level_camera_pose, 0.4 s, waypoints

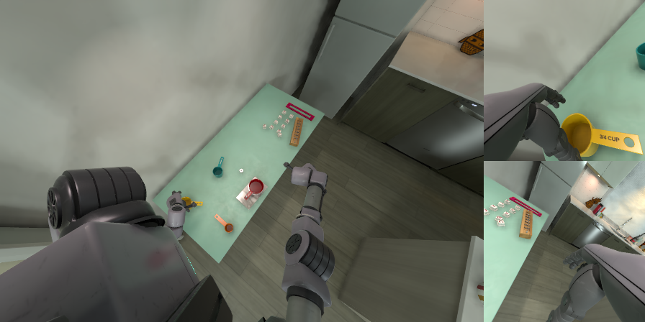R 316 823 282, 0 100 0, 81 0 59, 96, tips 15 -12 123, 26 105 124, 5 106 125, -16 106 122, -40 102 103. L -336 938 158, 0 100 0, 59 0 -81, 96, tips 15 13 123, 26 -106 124, 5 -107 125, -11 -40 66, -27 -37 59. Base. Camera 1030, 0 92 40, 100 0 0
R579706320500600500581500559096t500500500i500500500m500500500r500500500l500500500 L416735290500600500559500419096t500500500i500500500m500500500r500500500l500500500 B500500500

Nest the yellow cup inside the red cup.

R579706321 L415743289500600500560500420096
